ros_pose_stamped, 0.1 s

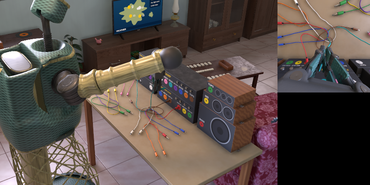R 702 -105 184, -1 -1 -100, 31 95 -1, 5. Base. Camera -526 -1670 1350, 49 70 -52, 83 -56 1
pose: {position: {x: 0.7023, y: -0.1047, z: 0.1840}, orientation: {x: -0.156, y: -0.988, z: 0.003, w: 0.003}}
gripper: {position: 0.0051}
base: {forward: 0.0000, left: 0.0000, turn_left: 0.000}

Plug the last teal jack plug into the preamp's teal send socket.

pose: {position: {x: 0.7200, y: -0.1079, z: 0.1842}, orientation: {x: -0.045, y: -0.999, z: 0.002, w: 0.002}}
gripper: {position: 0.0000}
